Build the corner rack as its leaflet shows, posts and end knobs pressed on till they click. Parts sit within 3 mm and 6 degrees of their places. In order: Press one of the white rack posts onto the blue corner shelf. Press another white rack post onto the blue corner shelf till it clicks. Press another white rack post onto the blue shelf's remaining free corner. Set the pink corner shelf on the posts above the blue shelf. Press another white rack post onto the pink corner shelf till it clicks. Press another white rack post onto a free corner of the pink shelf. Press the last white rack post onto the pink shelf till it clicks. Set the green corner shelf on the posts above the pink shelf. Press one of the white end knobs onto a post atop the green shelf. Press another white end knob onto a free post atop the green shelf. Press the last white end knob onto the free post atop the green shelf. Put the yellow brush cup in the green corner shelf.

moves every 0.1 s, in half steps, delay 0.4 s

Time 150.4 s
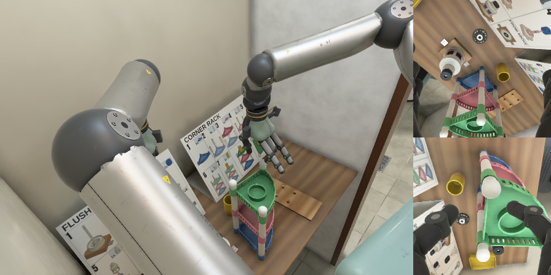C540 R522650404502600498574497433057t500462645i523601630m500537646r477601631e592557394 L447634379500600500497500600126t500576645i523426647m500426647r477426647e466550305

R473484501500464500500
R472484500502464501500i500501499
R472488500502464501500i500502498
R473492501500464503500
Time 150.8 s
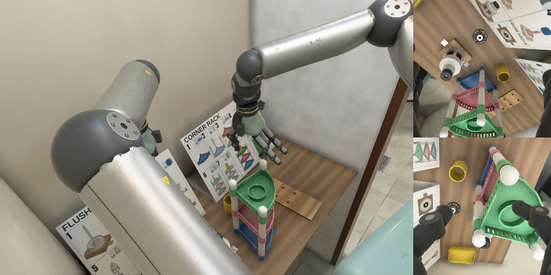C540 R516647404502600499589498455063t500459645i523602630m500540646r477600631e586554390 L447634379500600500497500600126t500576645i523426647m500426647r477426647e466550305

R473496501500464503500
R473504501502464501500
R473510501500464500500
R479516500499466502500
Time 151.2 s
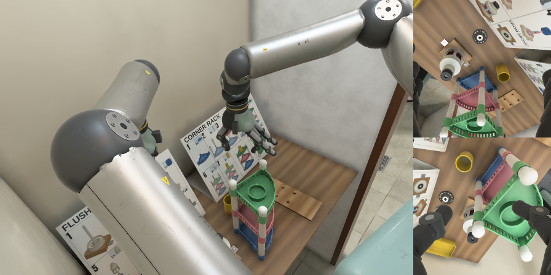C540 R509644405502600500598498482063t500459645i523601631m500540646r477600631e580553385 L447634379500600500497500600126t500576645i523426647m500426647r477426647e466550305

R482522500500466503500
R487526500502464501500
R493528499502464501500
R496532499500466503500e487524510
